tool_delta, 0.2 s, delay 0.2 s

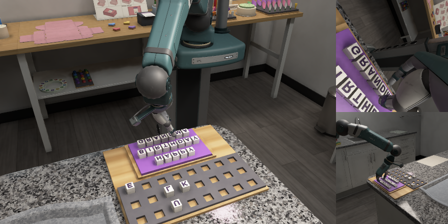R 5 506 690, 44 90 1, -34 15 93, 14, tips 15 26 124, 15 69 126, 7 43 71. Base. Camera 561, 0 54 84, 100 0 0

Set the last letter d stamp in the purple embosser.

R492498482506493482517t500488500i500510500m500500503 B500500500
